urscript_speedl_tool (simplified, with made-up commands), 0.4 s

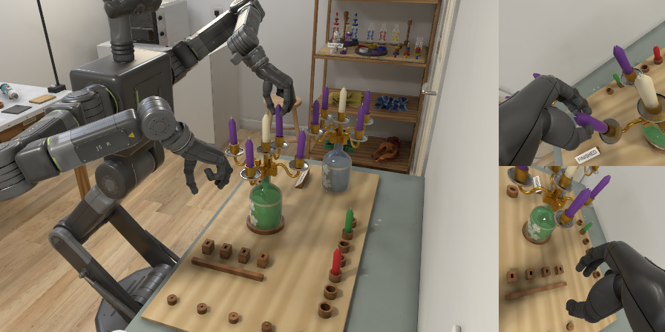R -107 516 858, -1 100 0, 88 0 48, 46, tips 15 16 124, 24 77 126, 6 77 126, -10 41 66, -21 39 60. L 79 461 1184, 5 100 -6, -93 7 36, 13, tips 15 -31 124, 24 -57 125, 6 -59 125, -10 -42 56, -22 -41 51. Base. Camera 1571, -1 48 88, 100 2 0

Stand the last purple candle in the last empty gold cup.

right: speedl(in_tool([0.000, 0.000, 0.000, 0.00, 0.00, 0.00]), a=5)
right: rq_move(134)
right: set_thumb([0.000, 0.000, 0.000])
right: set_index([0.000, 0.000, 0.000])
right: set_middle([0.000, 0.000, 0.000])
right: set_ring([0.000, 0.000, 0.000])
right: set_little([0.000, 0.000, 0.000])
left: speedl(in_tool([-0.001, 0.001, 0.021, 0.00, 0.00, 0.00]), a=5)
left: rq_move(255)
left: set_thumb([0.000, 0.000, 0.000])
left: set_index([0.000, 0.000, 0.000])
left: set_middle([0.000, 0.000, 0.000])
left: set_ring([0.000, 0.000, 0.000])
left: set_little([0.000, 0.000, 0.000])
set_base([0.000, 0.000, 0.000])
